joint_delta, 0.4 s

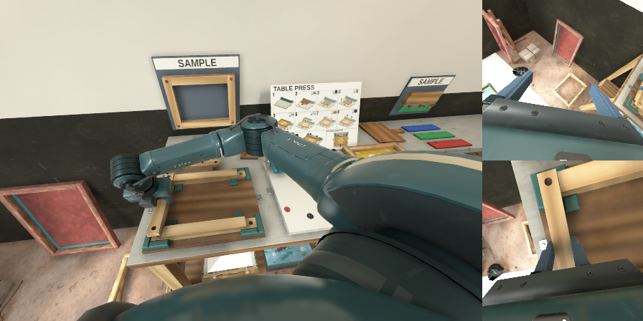R joints 78 16 -92 89 -120 89 104, 507 -48 49, 28 -15 -95, -49 -87 -1, 31. L joints -43 67 86 142 -99 89 28, 330 418 320, 75 11 -66, 7 -99 -9, 110. Torso joints 418. Base. Head -37 41. Camera 96 -51 504, 60 -45 -66, -60 -80 0

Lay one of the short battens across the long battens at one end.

R493493481510466499526469 L500499500500500500500500 B500500500
